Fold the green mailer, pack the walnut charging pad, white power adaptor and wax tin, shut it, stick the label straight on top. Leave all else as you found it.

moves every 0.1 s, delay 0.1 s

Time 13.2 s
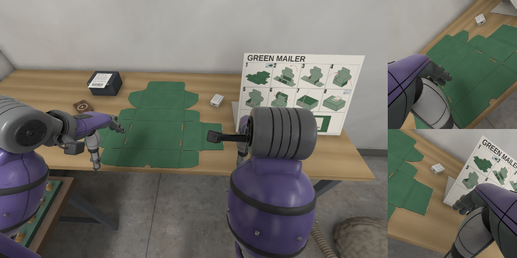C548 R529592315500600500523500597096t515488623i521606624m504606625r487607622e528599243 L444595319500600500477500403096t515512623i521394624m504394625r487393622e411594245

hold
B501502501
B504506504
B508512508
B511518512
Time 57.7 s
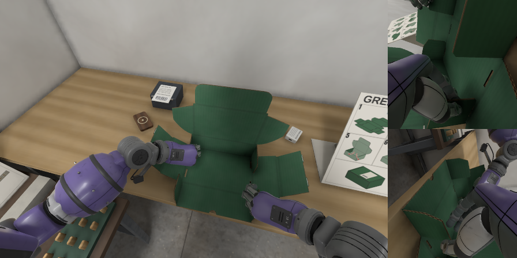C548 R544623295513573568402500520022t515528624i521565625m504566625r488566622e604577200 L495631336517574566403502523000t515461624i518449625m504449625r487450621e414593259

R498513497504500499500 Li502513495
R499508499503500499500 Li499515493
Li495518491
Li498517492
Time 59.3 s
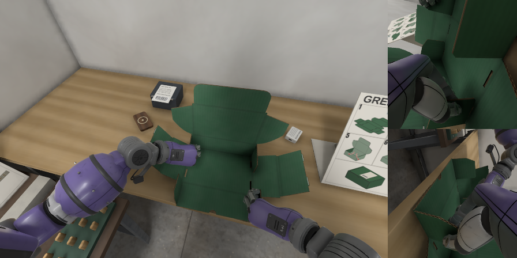C548 R544626295514569571402500520001t515536624i521553626m504552625r488551622e602579198 L495631336517574566403502523000t515461624i518448625m504449625r487450621e414593259

Rt501511496i499492496m500498498r500495500
Rt502522491i499487494m500496497
R499500502498500500500t503529487i499485493m500494496
R498498505494500501500i499486493
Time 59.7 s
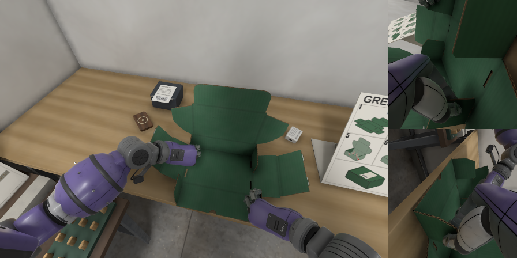C548 R544626295514570570402500520000t515537624i520550625m504549623r488547622e602579198 L495631336517574566403502523000t515461624i518448625m504449625r487450621e414593259

R498496509489500502500t503529487i499485493m501495498r501496497
R500495511486500503500
R502495512484500504500t503529487
R503495513483500504500 Lt508472487r501504498
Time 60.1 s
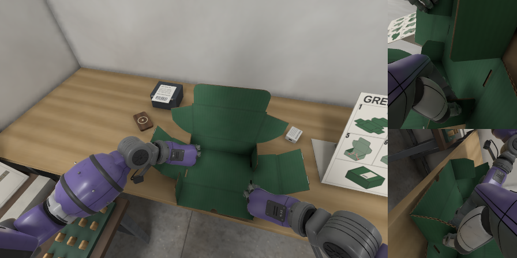C548 R544624298511583555402500520000t515536624i522548625m505549624r488547621e604579209 L495631337517573566403502523000t515460624i518448625m504449625r487450621e414593259

R502497514483500504500i498487494r500497499
R502498514482500504500
R502498514482501504500 Li502515493
R502498514483501504500
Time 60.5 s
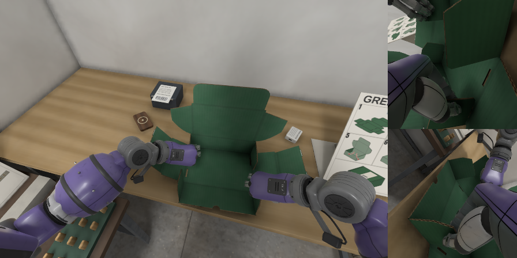C548 R545624303507594532402501520000t515536625i518547624m505549623r487548621e604579223 L495631337517574566403502523000t515460624i518448625m504449625r487450621e414593259

R502500514483500504500
R502501515482500504500
R502502515483501504500
R502504515485501504500
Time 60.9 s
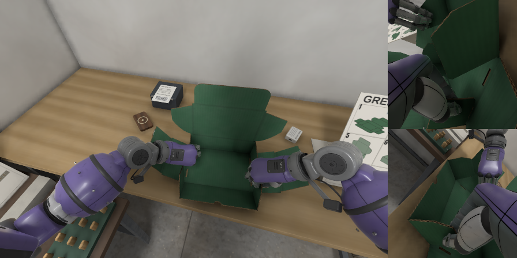C548 R546624308502600508402501520000t515535625i518547624m505549623r487548621e601580237 L495631337517573566403502523000t515460624i518448625m504449625r487449621e414593259

R502506516487501503500
R502509517490501502500
R503513516494500501500t503530486i502489495m500496498r502495498
R503517514
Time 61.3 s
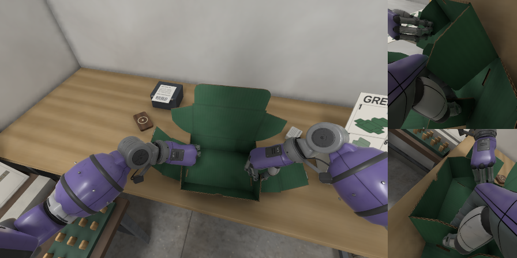C548 R547626314499600494402500520000t514536624i517547624m505549624r487546621e596580247 L495631337517573566403502523000t515460624i518448625m504448625r487449621e414593259

R503520513m500495497r501498499
R503523510500501500500 Lt507473488i502517493
R502523506
R501517502
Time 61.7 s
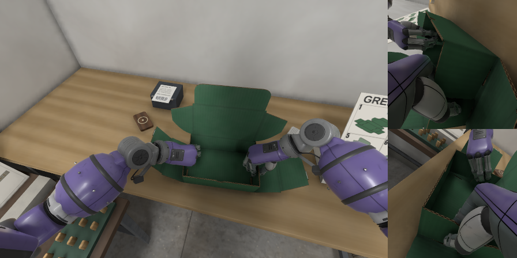C548 R547631319498600493402499520000t513537624i518548625m504550624r489544620e592581251 L495631337517574566403502523000t515460624i516448625m504448625r487449621e414593259

hold
hold
L500507500505498499500
L500508499512495498500
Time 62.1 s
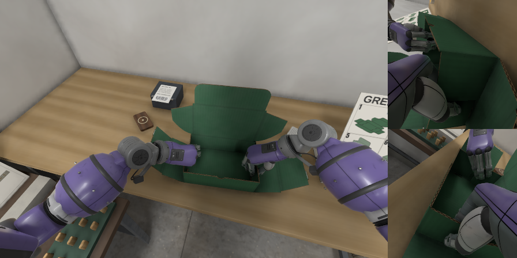C548 R547632319498600494402499520000t513537624i518548625m504551625r488545620e592581251 L495631337517571568402502522000t514460624i517448625m504448625r487449621e414593257

R502509497t506529487m501492496 L500509498514493497500t507473487i503518492
L501509498513493498500
L501510499509494499500
L501511500505496500500i501516493m500509496
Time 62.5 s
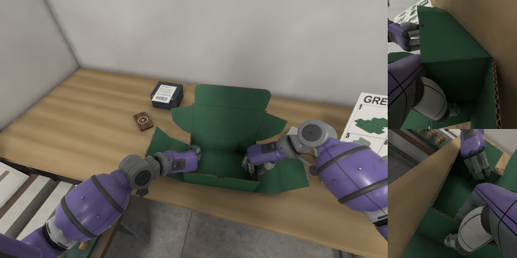C548 R547632319498600494402499520000t513537624i518548625m505550625r488545621e592581251 L496631337512556582401503513000t514460624i519448626m504448626r487448622e418597247

L500512501502498501500
L500513502501499501500t504474488i499517492m501510495r501504498
L500514502
hold
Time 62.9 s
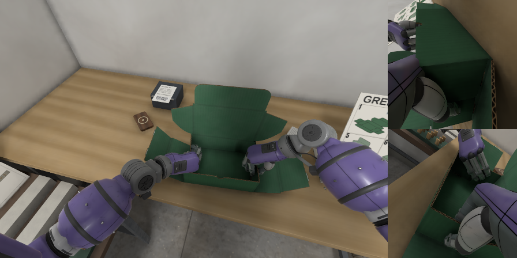C548 R547632320498600494402499520000t513537624i518548625m505550625r488545621e592581251 L496631337512555583401503512000t514460624i522448626m505448626r487448622e419598246

hold
R502508497t505522491i502490496m500493496
Rt502508498i501497499m500498499r500499500
Rt500499500i499500500m500501500r500501500
R501507497t500498500i498500500m500501500r500501500
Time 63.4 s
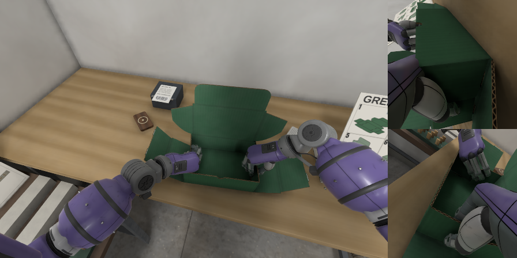C548 R547632319498600494402500520000t512536624i518550625m505552625r488546621e592581251 L496631337512555583401503512000t514460624i522448626m505448626r487448622e419598246

R501505498t500498500i499501500m500502500r500502500
R501501499t500498500i499501500m500502500r500503500
R502489499t501495500i499507500m500506500r499510502 L498513502
R504475500501501501500t502490500i500517500m500509500r500519501
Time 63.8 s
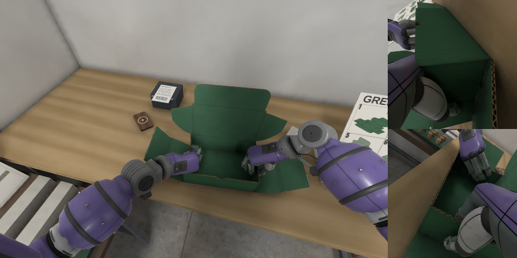C548 R548630319499600493402500520006t512533624i517553626m505555625r488550621e593581251 L496631337511554583401503512000t514460624i522448626m505448626r487448622e419598246

R509466501504502504500t502486500i501521498m500513500r501528500
R516465501506504507500i501515500m499509500r500516499
R525469500507505510500t501496500i503508500m499509500r500507500
R533475499509507512500
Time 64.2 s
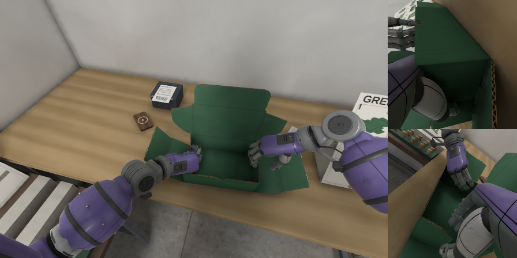C548 R554615319489599502404489525035t514520624i519571625m504569625r488573621e600577245 L496631337511554583401503511000t514460624i522448626m505448626r487448622e419598246

R542484498509508514500i502501500
R549490496508508514500
R550494495508508514500
R550495495508509514500
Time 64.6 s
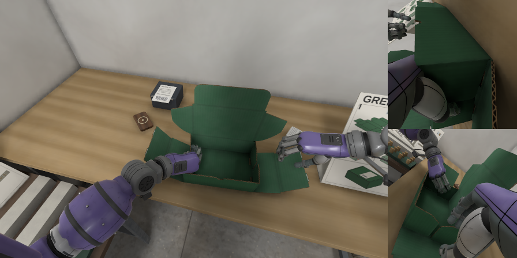C548 R573609318470594518412465533036t515521624i521572625m504572625r488573622e606576232 L496631337511554583401503511000t514460624i522448626m505448626r487448622e419598246

R548500495507510514500
R542506496506510513500
R536515496505511512500
R529523496504512512500
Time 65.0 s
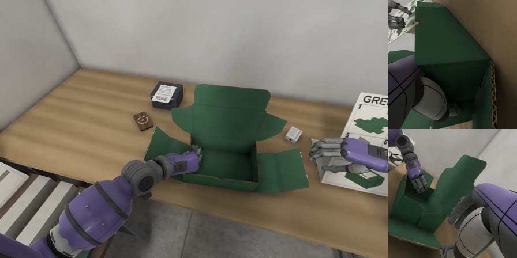C548 R592610316455583533427445541036t515521624i521572625m504572625r488573622e605578227 L496631337511554583401503511000t514460624i522448626m505448626r487448622e419598246

R521531498503512511500
R514538500503510509500
R506546501504508508500
R499545503504506506500
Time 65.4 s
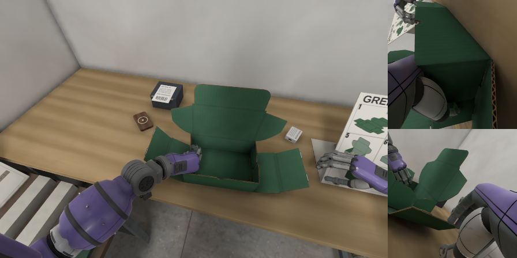C548 R598626315449573545444432547036t515521624i521572625m504572625r488573622e599584230 L496631337511554583401503511000t514460624i522448626m505448626r487448622e419598246

R497530502502503504500
R498512502
hold
R500501501
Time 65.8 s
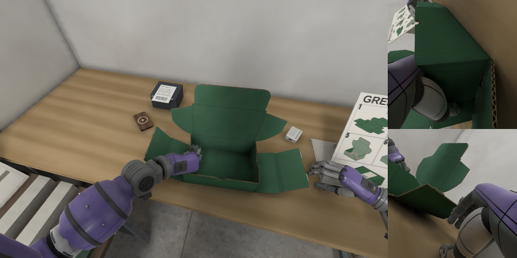C548 R597633316447570548448429547036t515521624i521572625m504572625r488573622e596585235 L496631337511554583401503511000t514460624i522448626m505448626r487448622e419598245

R498501501
R485500503
R471499506
R463496507500498501500e491511482
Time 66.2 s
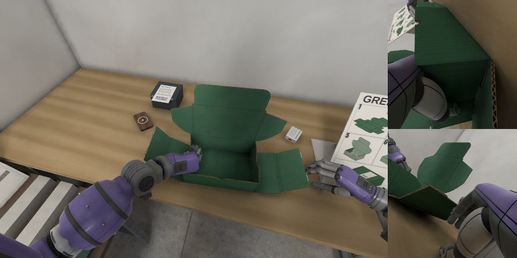C548 R591633317447571547448429547036t515521624i521572625m504572625r488573622e593588231 L496631337511554583401503511000t514460624i522448626m505448626r487448622e419598245

R464492507501497501500e493507488
R467487507501495501500e495505492
R469481508501493501500e497502498
R470476508500491500500
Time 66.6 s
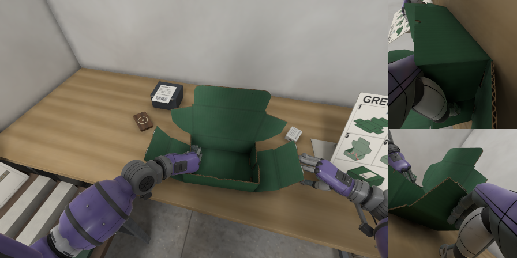C548 R576627319443569544445428542036t515521624i521572625m504572625r488573622e591591227 L496632337511555583401503511000t514460624i522448626m505448626r487448622e419598246

R472473509499489498500
R471477509498488497500
R471484510498489496500
R468494510499489497500i501501501
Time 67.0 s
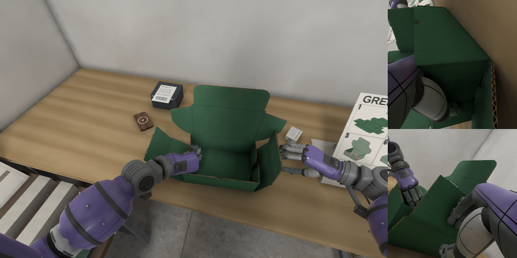C548 R563617322440573533435432534035t515521624i520571625m504572625r488573622e592589232 L496632337511554583401503511000t514460624i522448626m505448626r487448622e419598246

R468502510501489497500i501502501
R471508509502489495500i501503501
R475510508502489493500
R480508505502491490500i501504501
